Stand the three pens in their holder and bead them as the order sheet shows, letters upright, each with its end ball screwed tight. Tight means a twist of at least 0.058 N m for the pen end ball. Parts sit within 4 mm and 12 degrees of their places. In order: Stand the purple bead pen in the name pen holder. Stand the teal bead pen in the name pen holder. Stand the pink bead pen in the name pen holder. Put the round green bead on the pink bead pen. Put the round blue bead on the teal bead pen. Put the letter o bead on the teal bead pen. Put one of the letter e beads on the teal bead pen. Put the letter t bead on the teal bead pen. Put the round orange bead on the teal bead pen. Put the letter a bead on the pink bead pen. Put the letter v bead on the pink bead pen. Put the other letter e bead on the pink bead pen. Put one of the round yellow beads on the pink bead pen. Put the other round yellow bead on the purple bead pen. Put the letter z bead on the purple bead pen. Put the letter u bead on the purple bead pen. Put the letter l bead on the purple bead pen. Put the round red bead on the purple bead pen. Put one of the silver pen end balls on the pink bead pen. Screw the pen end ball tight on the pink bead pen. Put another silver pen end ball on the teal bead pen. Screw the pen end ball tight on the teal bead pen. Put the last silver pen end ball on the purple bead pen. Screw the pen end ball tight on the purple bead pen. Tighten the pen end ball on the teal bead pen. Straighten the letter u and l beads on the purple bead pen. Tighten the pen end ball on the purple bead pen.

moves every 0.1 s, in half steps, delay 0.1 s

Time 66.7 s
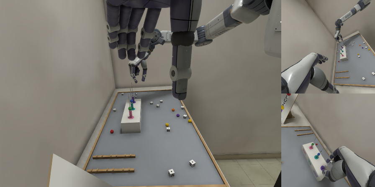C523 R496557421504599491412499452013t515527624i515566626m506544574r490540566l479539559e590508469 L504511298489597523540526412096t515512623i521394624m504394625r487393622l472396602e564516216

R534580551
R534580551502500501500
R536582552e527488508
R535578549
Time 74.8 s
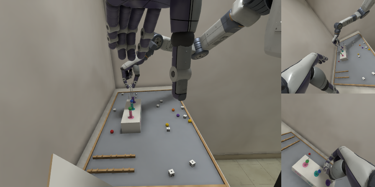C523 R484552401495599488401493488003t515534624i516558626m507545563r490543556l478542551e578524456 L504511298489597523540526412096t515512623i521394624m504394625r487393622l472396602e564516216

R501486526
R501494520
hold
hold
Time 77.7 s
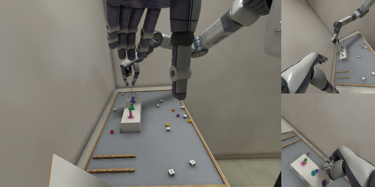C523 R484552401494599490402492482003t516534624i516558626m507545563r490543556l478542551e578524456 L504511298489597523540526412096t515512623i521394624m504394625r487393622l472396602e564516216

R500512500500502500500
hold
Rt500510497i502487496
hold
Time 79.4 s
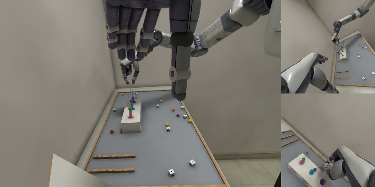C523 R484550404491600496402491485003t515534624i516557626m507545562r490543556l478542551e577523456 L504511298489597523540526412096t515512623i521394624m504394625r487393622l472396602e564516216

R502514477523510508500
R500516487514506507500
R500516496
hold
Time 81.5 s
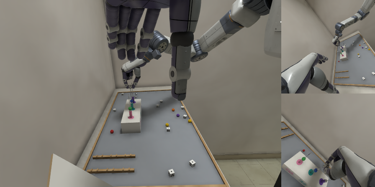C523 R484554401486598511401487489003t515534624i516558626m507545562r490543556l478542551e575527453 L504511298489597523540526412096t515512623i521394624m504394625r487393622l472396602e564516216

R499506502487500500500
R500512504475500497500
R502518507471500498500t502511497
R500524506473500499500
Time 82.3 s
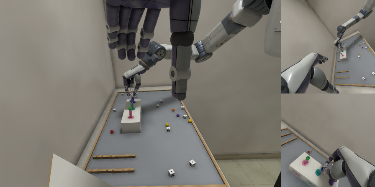C523 R484566401488599490401488492003t515533624i516557626m507545562r490543556l478542551e583530454 L504511298489597523540526412096t515512623i521394624m504394625r487393622l472396602e564516216

R500518500t500503499i500497499
R500508500t500499500i500501500
Rt500497500i500503500
Rt500495500i499505500
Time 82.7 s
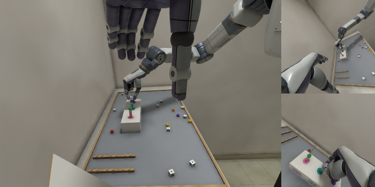C523 R484568402488599490401488492006t515531624i516559626m507545563r490543556l478541551e583530453 L504511298489597523540526412096t515512623i521394624m504394625r487393622l472396602e564516216

Rt500493500i499509499m500498503r500498503l500500503
Rt500497500i499507500m500497505r500497504l500499503
Ri500504500m500500506r500498506l501498506
R500494500m500500504l500499503e498492506
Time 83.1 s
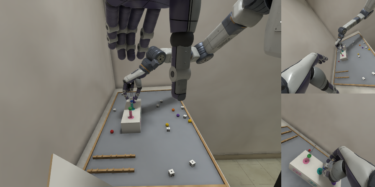C523 R484568401488599490401487492014t515526624i515567626m507543567r490540560l478540555e583530453 L504511298489597523540526412096t515512623i521394624m504394625r487393622l472396602e564516216

R500470500i500499500l500500503
R501442503m499500502r500500502l500500502
R502420511500498500500m499500502r500500502
R504414525501494498500m500500502r500500502
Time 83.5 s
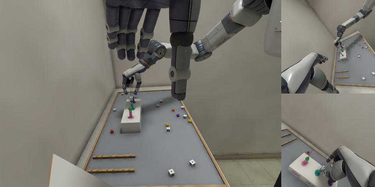C523 R484557402488599490401487492013t515527624i515567626m506543570r490540564l478540558e582526457 L504511298489597523540526412096t515512623i521394624m504394625r487393622l472396602e564516216

R508436558501486496500m500500502r500500502l501500501
R514470590500478494500m500500502
R514496607500474494500m500500502
R514514605500472494500m500500502l500499501
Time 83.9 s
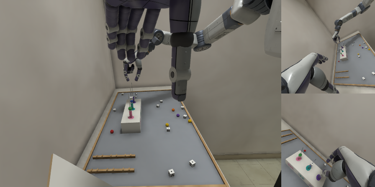C523 R487549419493599489403491477013t515527624i515567626m506543572r490540566l479540559e587512467 L504511298489597523540526412096t515512623i521394624m504394625r487393622l472396602e564516216

R512538594500470494500
R509562580502470494500m500501502
R506582566502472494500
R505590555502472494500
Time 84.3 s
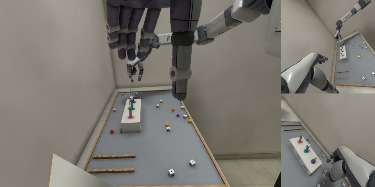C523 R489561437500599489410495457013t515527624i515567626m506544574r490540566l479539560e590509469 L504511298489597523540526412096t515512623i521394624m504394625r487393622l472396602e564516216

R507596550504472495500
R508594543503474497500
R508582537503478497500
R504564529503484497500
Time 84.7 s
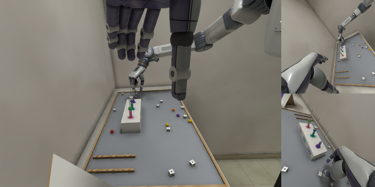C523 R491581447505599491419499441013t515527624i515566626m506544575r490540566l479539560e586518463 L504511298489597523540526412096t515512623i521394624m504394625r487393622l472396602e564516216

R501534515503490499500
R500512504
hold
hold
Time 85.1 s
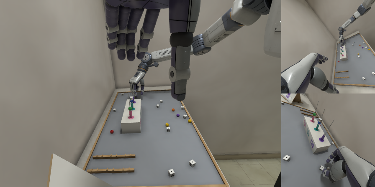C523 R491585449506600492422500437013t515527624i515566626m506544575r490540566l479539560e584520461 L504511298489597523540526412096t515512623i521394624m504394625r487393622l472396602e564516216

hold
hold
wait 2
R499500502
hold
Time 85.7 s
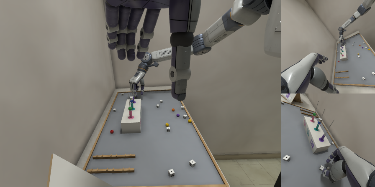C523 R491585449506600492422500437013t515527624i515566626m506544575r490540566l479539560e584520461 L504511298489597523540526412096t515512623i521394624m504394625r487393622l472396602e564516216

hold
R500500500
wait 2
R503522499502504501500
R504544500502508501500
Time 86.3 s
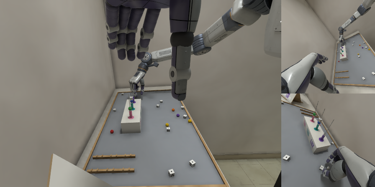C523 R491587449505600493421500438013t515527624i515566626m506544575r490540566l479539560e584521461 L504511298489597523540526412096t515512623i521394624m504394625r487393622l472396602e564516216

R503544497
R501532498500504500500t500505500i500494500
R501520498
R503512499t500505500i501493500
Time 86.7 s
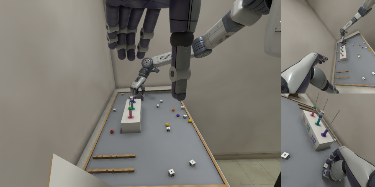C523 R491594449506600493419500441008t515530624i515562626m506544575r490540566l479539560e584524459 L504511298489597523540526412096t515512623i521394624m504394625r487393622l472396602e564516216

R500504500t500505500i501493500
Rt500504500i501494500
Rt500501500
Rt500504498i501493497m500500499l500500499
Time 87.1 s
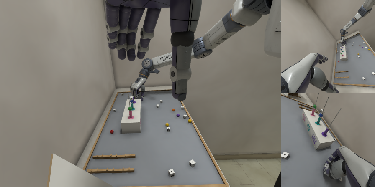C523 R491594449505600493419500441004t515532625i516559627m506544575r490540566l479539560e584524458 L504511298489597523540526412096t515512623i521394624m504394625r487393622l472396602e564516216

R502498501t501509497i502489496m500500497r500500497l501500498
R507476494500502500500t502513496i502488495l501500497
R511452483500508500500m500500497r500500497
R526440463502516501500t501513496m500500497r500500497l501501497
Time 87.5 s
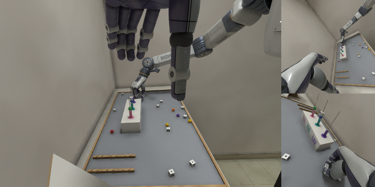C523 R493590447505600493418500443003t515533624i516557625m506544572r490540563l479539557e587521461 L504511298489597523540526412096t515512623i521394624m504394625r487393622l472396602e564516216

R538436444500524500500m500500497
R540436432498528499500m500500497r500500497l500500498
R533434427498530499500t502512497m500500497r500500497l500500498
R517432425498530499500
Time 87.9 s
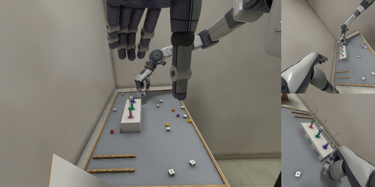C523 R500575433504600493408500460003t515533624i516557626m507544568r490540560l479539554e597510470 L504511298489597523540526412096t515512623i521394624m504394625r487393622l472396602e564516216

R497432427498532499500m500500497r500501497l500501498
R476432425498532499500
R462434429498532499500m500500497l500501498
R452436433500530500500
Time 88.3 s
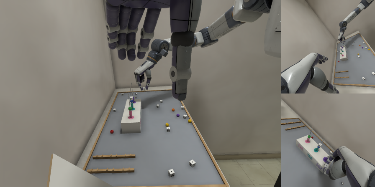C523 R497561418502600492401500483003t515533624i516557625m507544565r490541557l478540552e592514467 L504511298489597523540526412096t515512623i521394624m504394625r487393622l472396602e564516216

R448442438500528500500m500501498r500501499l500501499
R451452448500524500500
R461462460500518500500
R480480478500510500500r499502499
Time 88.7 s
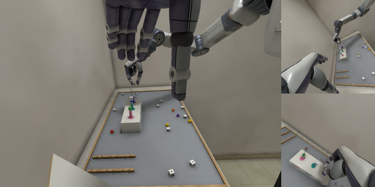C523 R487550406500600491400500501003t515533624i516557625m507545563r490542556l478541551e577522457 L504511298489597523540526412096t515512623i521394624m504394625r487393622l472396602e564516216

R494494493
hold
hold
hold
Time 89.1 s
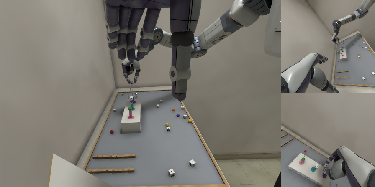C523 R486549406500600491400500502003t515533624i516557626m507545563r490543555l478541551e576523456 L504511298489597523540526412096t515512623i521394624m504394625r487393622l472396602e564516216

hold
R493502489500488500500
R488504481500476500500
R488510481500478500500
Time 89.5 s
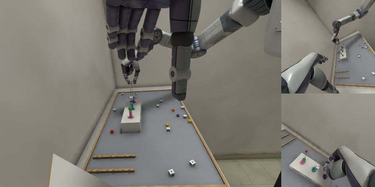C523 R485550403501600492400500493003t515533624i516557626m507545563r490543555l478541551e574523456 L504511298489597523540526412096t515512623i521394624m504394625r487393622l472396602e564516216

R492516488499486502500
R496516494
R501512498500498500500
R500510500
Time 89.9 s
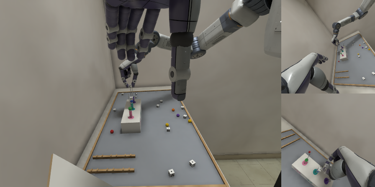C523 R483553402501600491401500487003t515533624i516557626m507545563r490543555l478541551e574524455 L504511298489597523540526412096t515512623i521394624m504394625r487393622l472396602e564516216

R500508500
hold
hold
R500500500
hold
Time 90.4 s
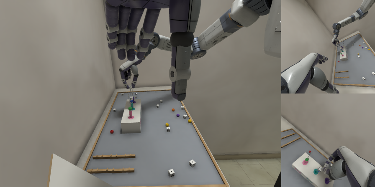C523 R483554402501600491401500487003t515533624i516557626m507545563r490543555l478541551e574524455 L504511298489597523540526412096t515512623i521394624m504394625r487393622l472396602e564516216

R500504500
R500524500
R500546500
R500548500
R500538500t501509497i501492497
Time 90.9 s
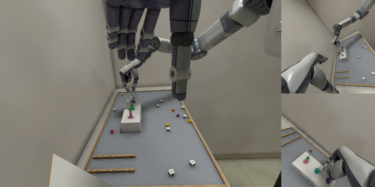C523 R483560402501600492401500487003t515533624i516557626m507545563r490543556l478541551e576526454 L504511298489597523540526412096t515512623i521394624m504394625r487393622l472396602e564516216

R500524500t500503499i500497499
Rt500499500i500501500
R500502500t500497500i500503500
Rt500495500i500505500
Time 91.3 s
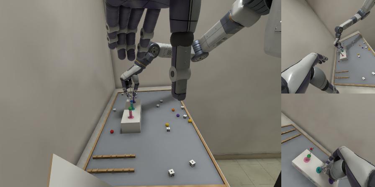C523 R483565402501600491401500487005t515532624i516559626m507545563r490543555l478541551e577527453 L504511298489597523540526412096t515512623i521394624m504394625r487393622l472396602e564516216

Rt500493500i499509500m500498503r500498504l500499504
Rt500497500i499506500m500499504l500499503
Rm500499507r500498507l501498506
R500494500m500500504r500500504l501500503
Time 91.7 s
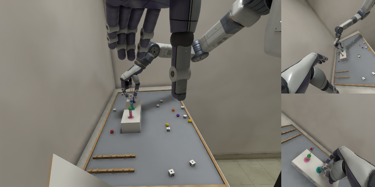C523 R483565402501600491401500487014t515526624i515566626m507544566r490541559l478540554e577527453 L504511298489597523540526412096t515512623i521394624m504394625r487393622l472396602e564516216

R500472500r500500504l500500503
R500446500m500500502l500500502
R503424499500498500500r500500502
R508420490500494500500m499500502r500500502
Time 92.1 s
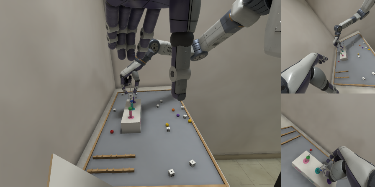C523 R483557402501600492401500487013t515527624i515567626m507544570r490541564l478540558e575524455 L504511298489597523540526412096t515512623i521394624m504394625r487393622l472396602e564516216

R526458465500490500500m499500502l501500501
R544506437501488498500m500500502r500499501
R554534422501486498500m500500502
R554540422500486500500m500500502
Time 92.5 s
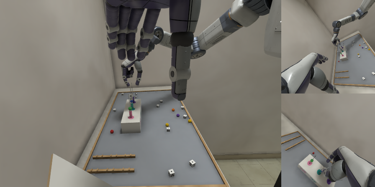C523 R490551392502600492402500479013t515527624i515567626m506543572r490541566l479540559e574526453 L504511298489597523540526412096t515512623i521394624m504394625r487393622l472396602e564516216

R553542426498488499500
R553542426498488499500
R553542426500488500500
R553542426500488500500
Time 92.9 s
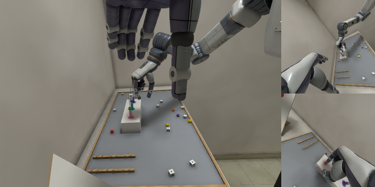C523 R502560376502600492405500470013t515527624i515567626m506543574r490540566l479540559e577533448 L504511298489597523540526412096t515512623i521394624m504394625r487393622l472396602e564516216

R551540425500488500500e507530470
R553540426500488500500
R553542426500486500500
R553542426500486500500
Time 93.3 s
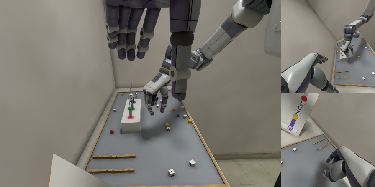C523 R513569360503600492408500462013t515527624i515567626m506543574r490540566l479540559e579540440 L504511298489597523540526412096t515512623i521394624m504394625r487393622l472396602e564516216

R553542426500488500500
R553542426498488499500
R553542426500488500500
R550540427500488500500
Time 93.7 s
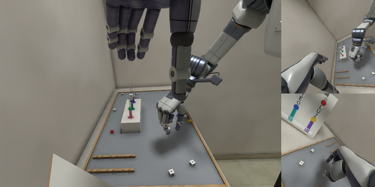C523 R525578343504600492412500453013t515527624i515567626m506543574r490540566l479540559e582548430 L504511298489597523540526412096t515512623i521394624m504394625r487393622l472396602e564516216

R542534437500490500500
R534526453500492500500
R520514475
R505504491
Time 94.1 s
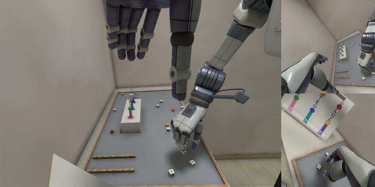C523 R533585331504600493415500447013t515527624i515567626m506543574r490540566l479540559e584552423 L504511298489597523540526412096t515512623i521394624m504394625r487393622l472396602e564516216

R500502500
hold
hold
hold
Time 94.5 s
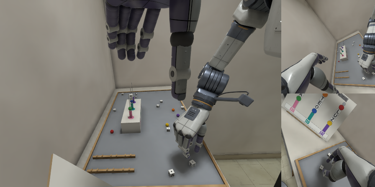C523 R534585331504600493415500447013t515527624i515567626m506543574r490540566l479540559e584552423 L504511298489597523540526412096t515512623i521394624m504394625r487393622l472396602e564516216

R503522499498510499500
R504542500498518499500
R503542497500514500500e521510491
R501532496500506500500t500505500i500494500
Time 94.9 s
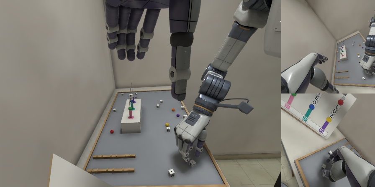C523 R534592331504600492411500455013t515527624i515567626m506543574r490540566l479540559e588554421 L504511298489597523540526412096t515512623i521394624m504394625r487393622l472396602e564516216

R501520498
R500512500t500505500i501494500
R500504500t500505500i501494500
Rt500504500i501494500
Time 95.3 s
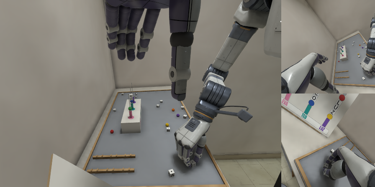C523 R534595330504600492411500455004t515532625i516560626m506543574r490540566l479540559e589554421 L504511298489597523540526412096t515512623i521394624m504394625r487393622l472396602e564516216

Rt500501500i500497500
Rt500504499i500495498
R499496502t501509497i501491496m500500497r500500497l500500498
R494478511500502500500t501512496i502489496
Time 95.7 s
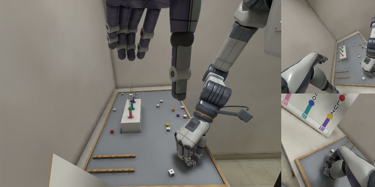C523 R534595330504600492411500455003t515533625i516558626m506543574r490540565l479540559e589554421 L504511298489597523540526412096t515512623i521394624m504394625r487393622l472396602e564516216

R485456524500506500500t501512496m500500497r500500497l501500497
R470446547500510500500t501512496i502488496m500500497r500500497
R457448565500514500500m500500497l501501498
R452450574500516500500m500500497r500500497l500500498
